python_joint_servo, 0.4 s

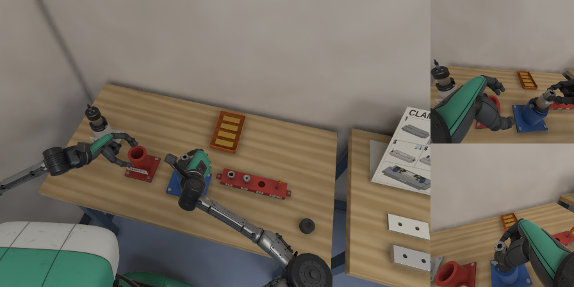R joints 90 58 -84 131 35 -67 129, 516 -70 214, 35 61 -71, 87 -50 1, 12, tips 14 28 125, 15 65 126, 7 45 62, -10 43 56, -22 42 51. L joints 46 65 -35 134 55 -57 88, 481 105 223, 14 -70 -70, -98 -20 0, 62, tips 15 -9 124, 24 -85 125, 6 -85 125, -10 -40 66, -21 -40 60. Torso joints 234. Base. Camera 93 -269 1046, 51 12 -85, 25 -97 1
right.servo_j([1.566, 1.007, -1.460, 2.293, 0.616, -1.173, 2.245])
right.gripper.move(0.012)
right.move_thumb(0.014, 0.028, 0.125)
right.move_index(0.015, 0.065, 0.126)
right.move_middle(0.007, 0.045, 0.062)
right.move_ring(-0.010, 0.043, 0.056)
right.move_little(-0.022, 0.042, 0.051)
left.servo_j([0.804, 1.137, -0.612, 2.335, 0.954, -0.993, 1.541])
left.gripper.move(0.062)
left.move_thumb(0.015, -0.009, 0.124)
left.move_index(0.024, -0.085, 0.125)
left.move_middle(0.006, -0.085, 0.125)
left.move_ring(-0.010, -0.040, 0.066)
left.move_little(-0.021, -0.040, 0.060)
torso.move(0.234)
base.move(0.000, 0.000, 0.000)

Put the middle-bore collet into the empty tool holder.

right.servo_j([1.543, 1.006, -1.469, 2.288, 0.583, -1.161, 2.255])
right.gripper.move(0.000)
right.move_thumb(0.016, 0.050, 0.118)
right.move_index(0.019, 0.042, 0.118)
right.move_ring(-0.010, 0.044, 0.056)
left.move_little(-0.021, -0.040, 0.059)
